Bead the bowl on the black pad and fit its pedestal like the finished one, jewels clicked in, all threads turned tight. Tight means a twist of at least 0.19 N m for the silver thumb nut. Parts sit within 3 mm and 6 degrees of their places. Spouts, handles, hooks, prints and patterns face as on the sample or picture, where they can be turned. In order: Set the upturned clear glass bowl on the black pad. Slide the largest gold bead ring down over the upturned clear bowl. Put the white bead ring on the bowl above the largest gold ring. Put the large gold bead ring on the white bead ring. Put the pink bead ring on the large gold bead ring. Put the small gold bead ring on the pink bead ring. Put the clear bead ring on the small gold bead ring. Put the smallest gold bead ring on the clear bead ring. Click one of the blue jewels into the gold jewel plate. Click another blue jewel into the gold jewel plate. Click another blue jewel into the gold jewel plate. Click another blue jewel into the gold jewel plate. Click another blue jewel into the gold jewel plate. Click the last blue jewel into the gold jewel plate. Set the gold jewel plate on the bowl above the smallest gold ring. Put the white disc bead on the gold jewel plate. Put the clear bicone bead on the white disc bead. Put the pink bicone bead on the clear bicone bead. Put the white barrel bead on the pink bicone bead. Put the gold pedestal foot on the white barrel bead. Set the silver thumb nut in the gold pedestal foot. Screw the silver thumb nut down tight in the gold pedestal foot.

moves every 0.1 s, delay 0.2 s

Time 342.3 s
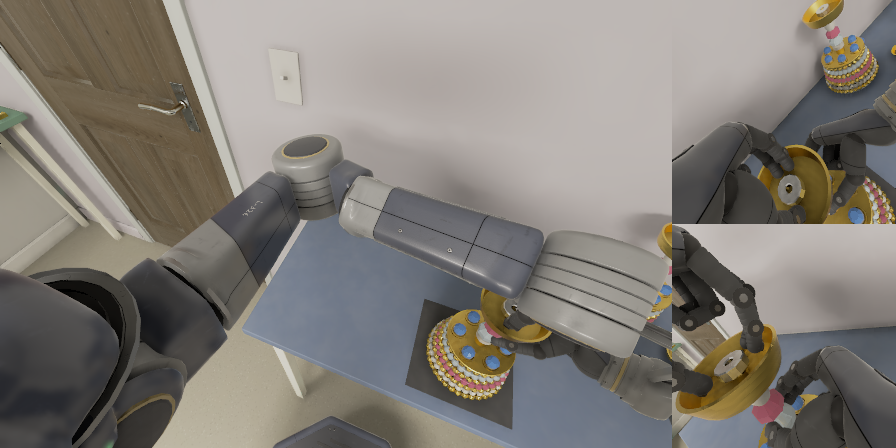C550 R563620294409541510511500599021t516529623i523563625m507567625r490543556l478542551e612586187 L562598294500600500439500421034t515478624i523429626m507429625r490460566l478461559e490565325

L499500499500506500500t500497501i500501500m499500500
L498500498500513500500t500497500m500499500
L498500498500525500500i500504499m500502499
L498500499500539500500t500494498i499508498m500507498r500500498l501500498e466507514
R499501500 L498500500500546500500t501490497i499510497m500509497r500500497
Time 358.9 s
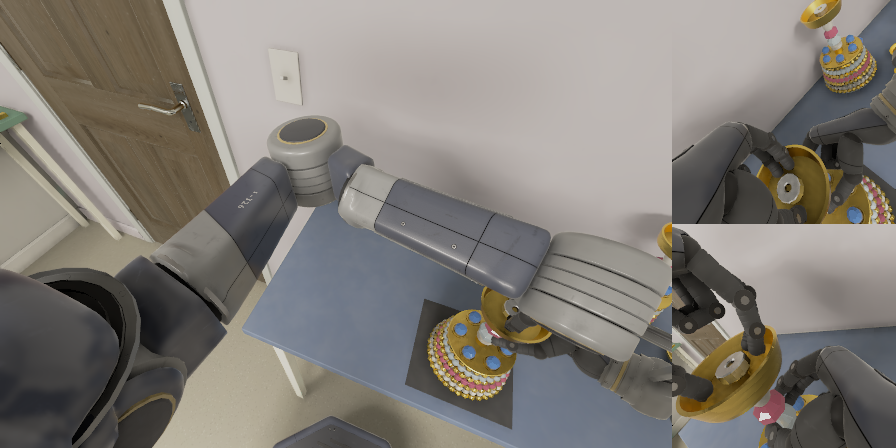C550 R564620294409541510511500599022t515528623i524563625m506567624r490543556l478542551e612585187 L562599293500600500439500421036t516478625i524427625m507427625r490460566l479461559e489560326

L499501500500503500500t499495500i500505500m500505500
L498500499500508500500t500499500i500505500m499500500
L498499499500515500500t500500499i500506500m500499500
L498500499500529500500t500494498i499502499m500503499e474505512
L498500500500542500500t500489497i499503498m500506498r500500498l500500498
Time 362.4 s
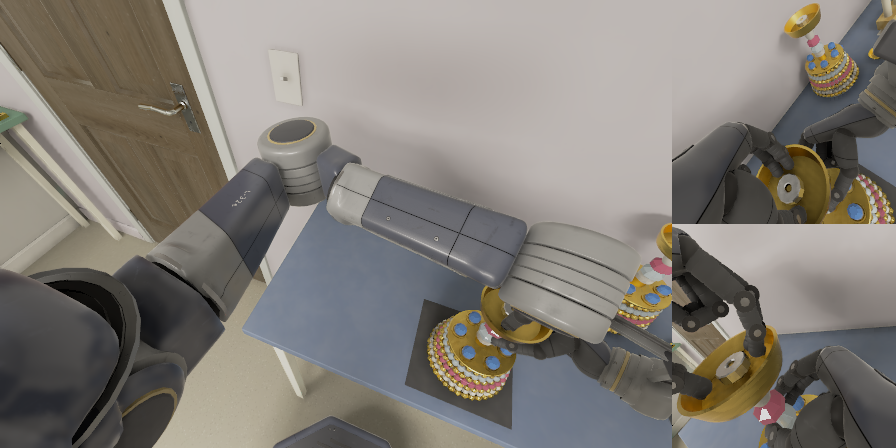C550 R564620294409541510511500599022t516528623i524564625m506567624r490543556l478542551e612585187 L562599293500600500433500426037t515479625i524427625m507427625r490460566l478461559e486561328

L498499500500499500500
hold
L499500499t500499500m500501500
L500501499t500494500i500504500m500505500
L500502499500499500500
L499502499t500495500i500504500m500505500
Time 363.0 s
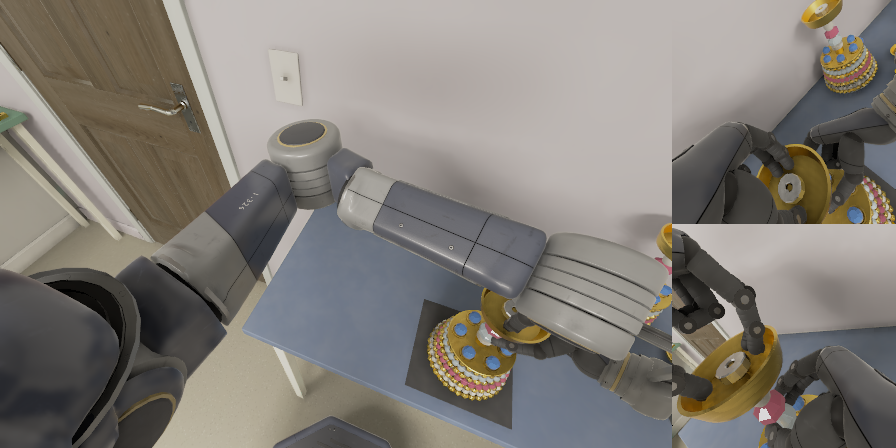C550 R564620294409541510511500599022t516528623i524564625m506567624r490543556l478542551e612585187 L562599293500600500439500421037t515479625i524427625m507427625r490460566l478461559e489561326

L499501500500500500500t500495500i500504500m500505500e500496500
L498500500500505500500t500495500i500504500m499500500
L498499499500512500500t499500500i500504501
L498500499500524500500i500504500m500499499
L498500500500538500500t499494499i499501500m500504499
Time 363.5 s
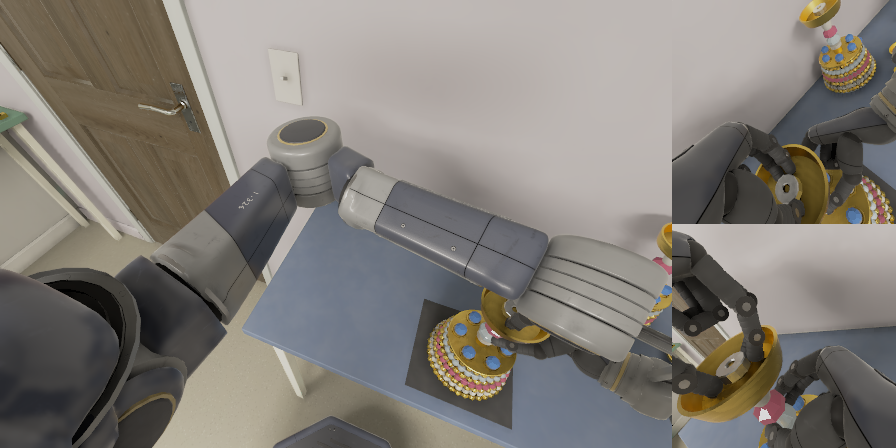C550 R564620294409541510511500599022t516528623i524564625m506567624r490543556l478542551e612585187 L562600294500600500437500422026t516473625i524433625m506432626r490460566l478461559e489560326

L498500500500546500500t501488497i499503498m500507498r500500498l501500498e462512514
L498499499500548500500t501484496i499504498m500508498r500500497
L498499500500547500500i499505498l501500497
L499499500499546499500i499506499r500500497
L499499500499546499500t499487496r500500497l501500498e496513499
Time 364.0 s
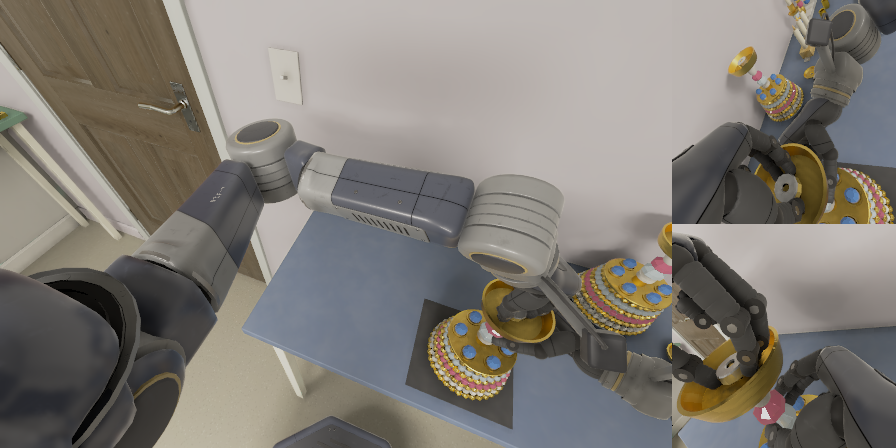C550 R564620294409541510511500599022t516528623i524563625m506567624r490543556l478542551e612585187 L562600293499600500402499481023t517472625i524434625m506432625r490460564l479461558e473565332

L499499500500546499500l500500498
L499499500500547499500r500500497l500500498
L499499500500548500500
L499499499500542500500t498486496i500505498r500499497l500499498
L499499499500530500500e524495492
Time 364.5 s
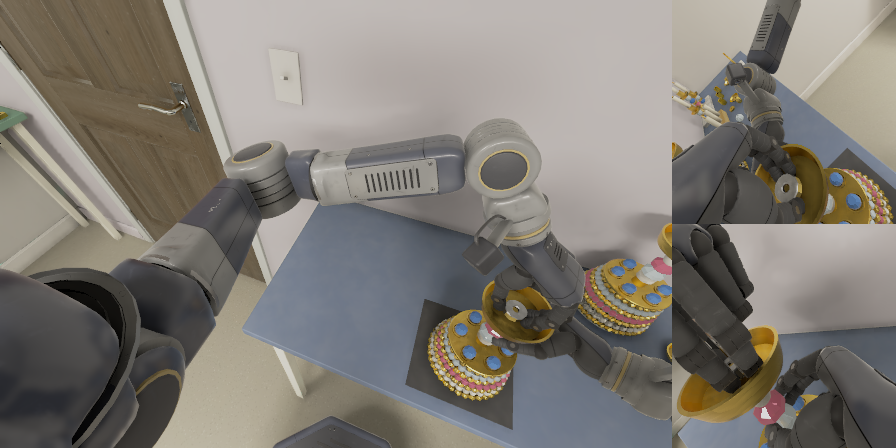C550 R564620294409541510511500599022t516528623i524564625m506567624r490543556l478542551e612585187 L562600294500600500423500564023t517472625i523435625m506433625r491460560l479461555e473573331

L499498499500518500500t498492498i500502499m500503499r500500499l500500499
L499498498500508500500t500499500i499500500m500501500r500501501l500501501
L499498498501503500500t500501500i499498501m500499500
L499498499501500500500t500502500i499497501m500497500r500500501
L499498499501496501500t500503500i500496500m500495500
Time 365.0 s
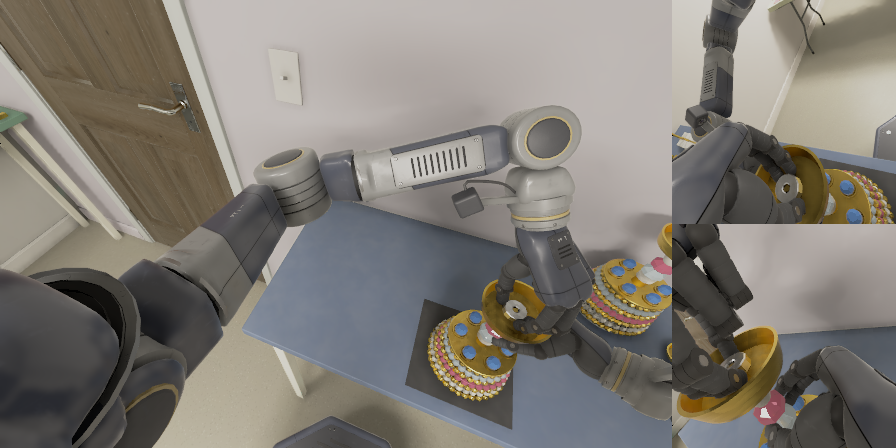C550 R564620294409541510511500599022t516528623i524564625m506567624r490543556l478542551e612585187 L562600294500600499462501593024t517473625i524435625m506433625r491460558l479460553e483572328

L498498499500490501500t499505500i500494500m500494500r500500502l500500502
L498499499500479500500t498505499m500497500
L498500500501465500500t498503499m500498500r499499504e473499510
L498500500501456500500r499499504l500500502
L498500499500454500500t499499500
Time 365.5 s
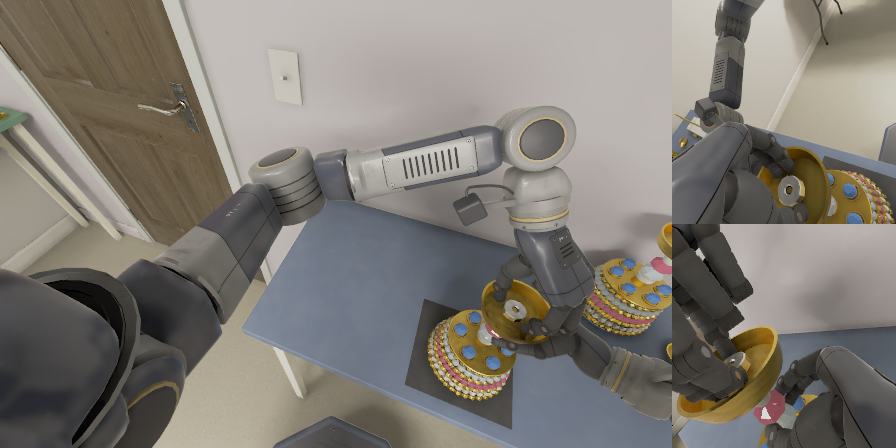C550 R564620294409541510511500599022t516528623i524564625m506567624r490543556l478542551e612585187 L562599293500600500447500585036t517479625i523428626m506427625r491460560l478461555e479573329

L499499498500454500500r500500502
L499499499500454500500r500500502l501500502e498496501
L499500499500453499500
L500500499500452499500
L500499499500452500500r500500501l500500501
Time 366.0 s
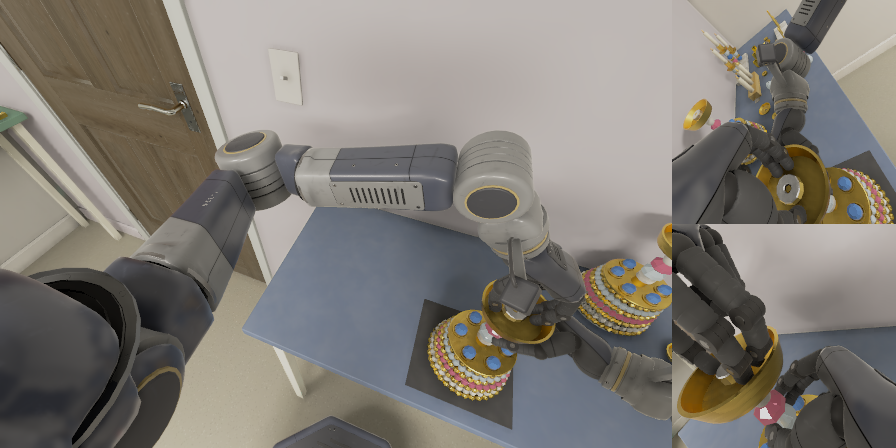C550 R564620294409541510511500599022t515528623i524564625m506567624r490543556l478542551e612585187 L562599293499600500401499515037t515479624i523427626m506427625r490460565l478461557e470569333

L500499500500452500500l500500501e537480488
L499499500500456500500e535479487
L499499500500468500500
L499499500500481500500
L498500500500491500500
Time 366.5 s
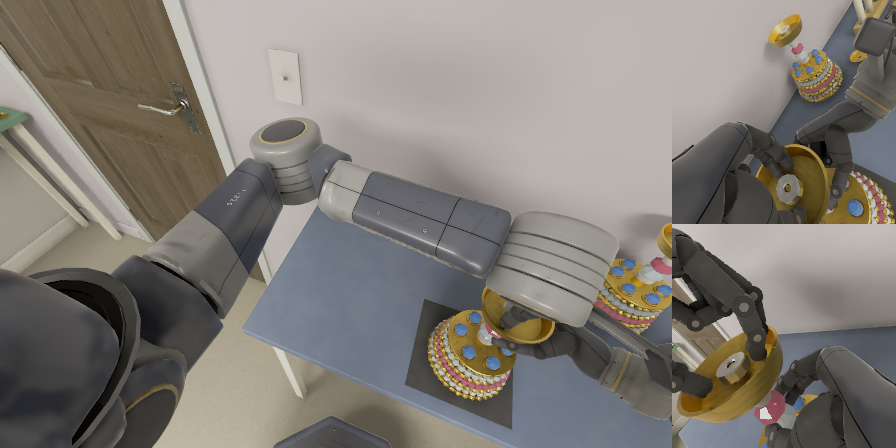C550 R564620294409541510511500599022t516528623i524564625m506567624r490543556l478542551e612585187 L562599293500600500426500433037t515479624i523427626m506427625r490460566l479461559e485561328

hold
hold
L499501500500499500500t500499500i500503500m500502500
L499502500t500495500i500506500m500505500
Lm500505500
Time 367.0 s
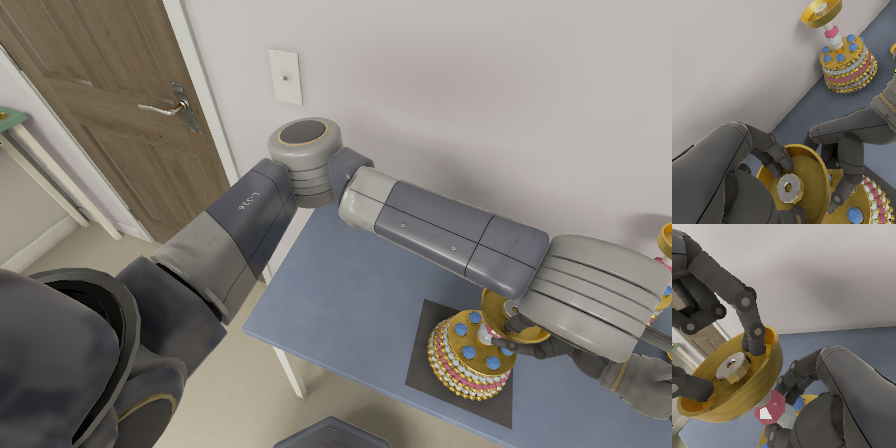C550 R564620294409541510511500599022t515528623i524564625m506567624r490543556l478542551e612585187 L562599293500600500439500420037t515479624i523427626m506427625r490460566l479461559e489560326

L499500499500502500500t500496500i500506500m500505500
L499499499500508500500t500496500i500506500m500505500
L498499499500516500500i500501500m501500500
L498500499500530500500t500498499i500502499m500501499e474503512
L498500499500542500500t500494498i500505498m500504498r500500498l500500499
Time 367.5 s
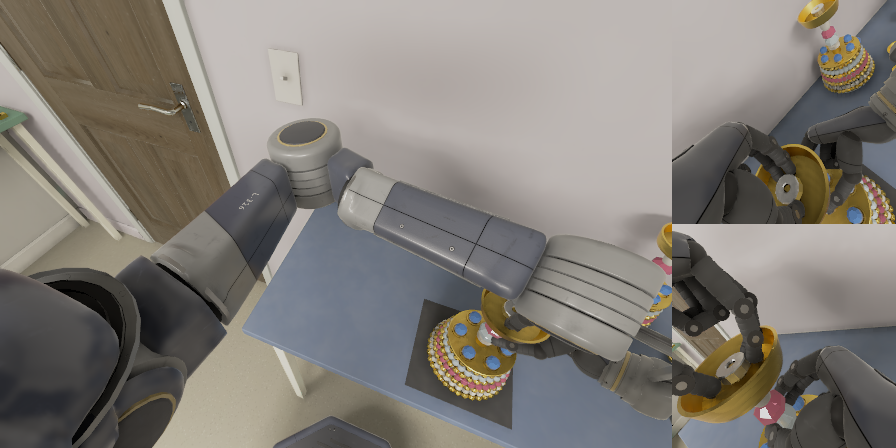C550 R564620294409541510511500599022t516528623i524564625m506567624r490543556l478542551e612585187 L562600294500600500436500423026t515474624i523434626m506433626r490460566l479461559e488561326

L497499500499547500500t500490497i499507498m499507498r500500497l501500497
L498499500499548500500t500488497i499508498e469516508
L498499500500547499500m500506498r500500497l501499497
L498499499500547499500r500500497
L499499500499546500500t499489497l500500498
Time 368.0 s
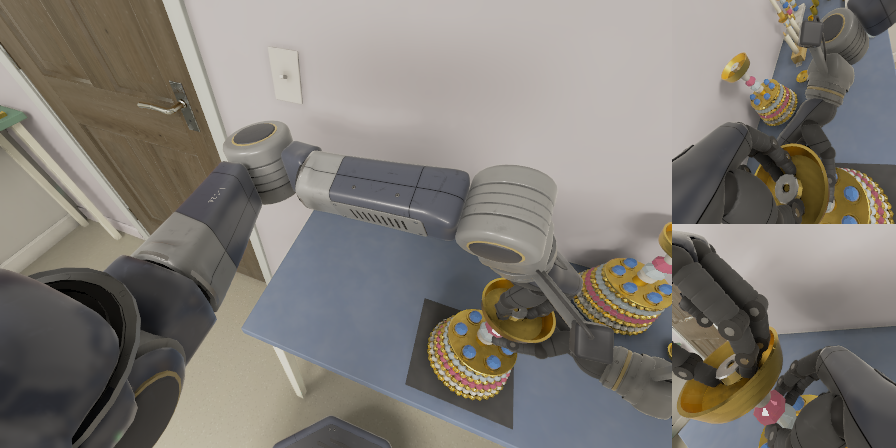C550 R564620294409541510511500599022t515528623i524564625m506567624r490543556l478542551e612585187 L562600293499600500401499488024t516473624i524435625m506434625r490460564l479461557e472566332

L499499500499546500500r500500497l500500498
L499499500500547499500e522505493
L499499500500547499500r500499497l500499498
L499498500500537499500
L499498499500524500500t498490498i499505499m500504499l500500498
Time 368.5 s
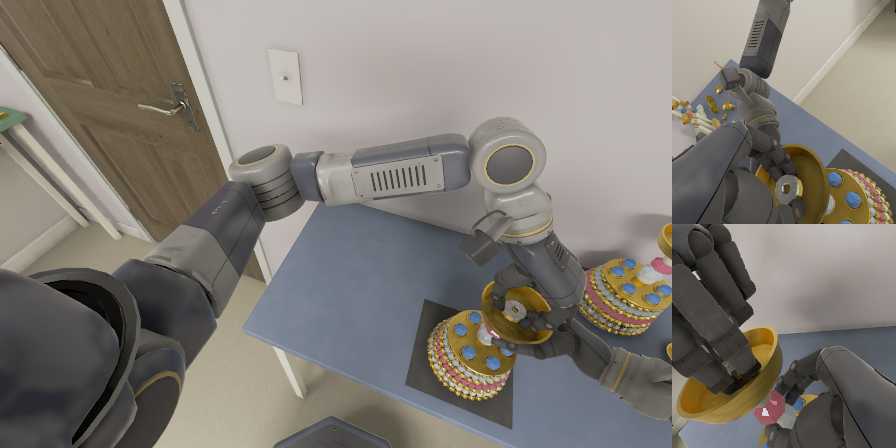C550 R564620294409541510511500599022t516528623i524564625m506567624r490543556l478542551e612585187 L562600293499600500428500569023t517473624i524435625m506434625r490460560l479460554e475573331

L499498499500513500500t499496499i500502499m500502499l500501500
L499498499500506500500t500501500i500499500m500499500r500501501l500500501
Lt500502500i500498500m500498500
L499498500501499500500t500502500i500497500m500497500
L498498500501493500500t500503500i500496500m500496500e495497503
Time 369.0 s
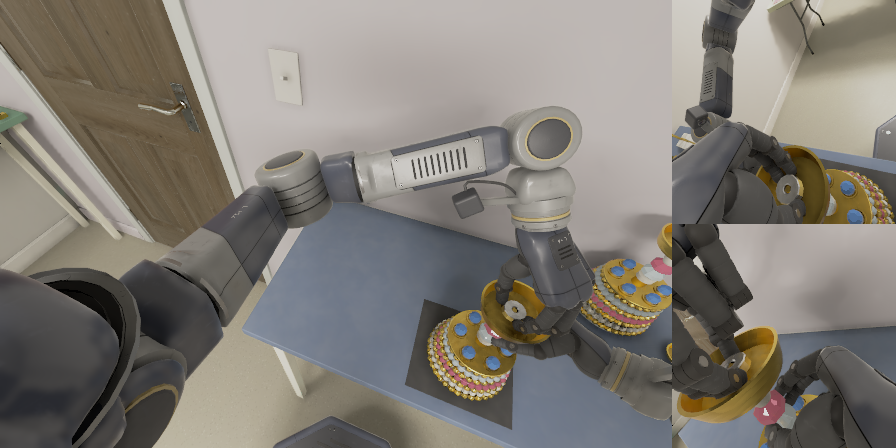C550 R564620294409541510511500599022t516528623i524564625m506567624r490543556l478542551e612585187 L562600293500600499463501593025t517475624i524435625m506434625r490459558l478460553e483573327

L498499499500486500500t499504500i500494500m500495500r500500502l501501502
L498499499500473500500t498503500r500500504l501502503
L498499500501460500500t498501500l501502503e472498510
L499500499500455500500r500500502l500501502
L499500499500454500500r500500502l500500502
